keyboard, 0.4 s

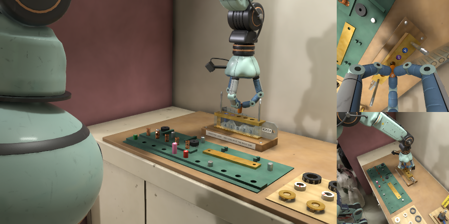R 206 245 962, -1 100 -1, 61 1 79, 7, tips 0 -12 132, 9 5 131, -10 6 132. Base. Camera 341, 0 26 97, 100 -1 0

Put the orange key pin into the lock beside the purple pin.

> f4 w1 x7
